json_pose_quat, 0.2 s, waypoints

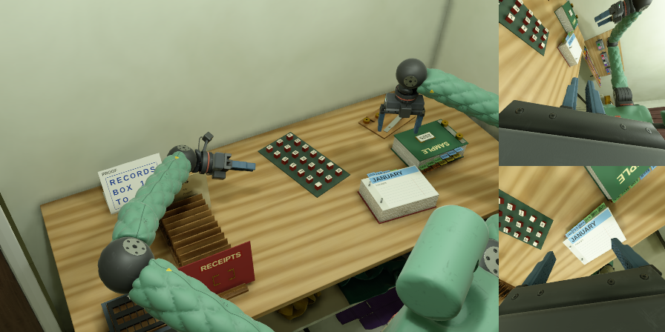R 550 -571 258, 0 0 -100, -75 -66 0, 102. L 758 -120 239, -57 -78 -26, -60 18 78, 15. Base. Camera -101 680 1388, 52 -49 -70, -68 -73 -1
{"right": {"position": [0.550, -0.571, 0.258], "rotation": [0.002, -0.912, 0.410, 0.000], "gripper": 0.102}, "left": {"position": [0.758, -0.120, 0.239], "rotation": [0.610, 0.640, -0.467, -0.002], "gripper": 0.015}, "base": [0.000, 0.000, 0.000]}

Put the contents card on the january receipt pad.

{"left": {"position": [0.818, -0.036, 0.258], "rotation": [0.588, 0.619, -0.516, 0.072]}, "base": [0.000, 0.000, 0.001]}
